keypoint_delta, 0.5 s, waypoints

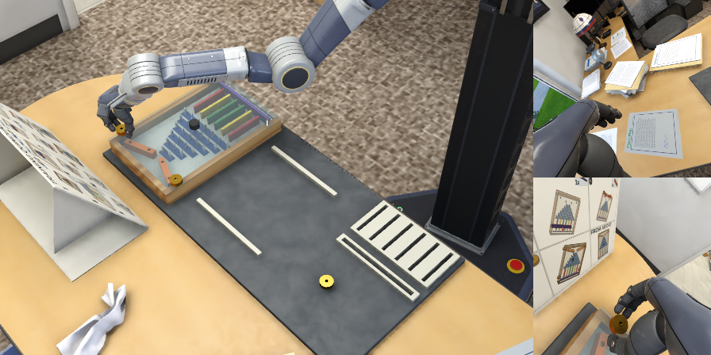R -374 1119 1121, 1 100 0, -79 1 61, 29, tips 15 25 124, 24 68 125, 6 69 126, -9 40 57, -22 40 53. L 496 776 639, 0 100 0, 58 0 82, 96, tips 15 12 123, 21 -106 124, 4 -106 125, -13 -107 122, -28 -104 102. Base. Camera 1189, -3 76 65, 100 4 0

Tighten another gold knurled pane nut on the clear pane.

R501500501510500549488499451t500501500i500501500m500497499r499499509l501499506 L499500501500500499500499499 B500500500
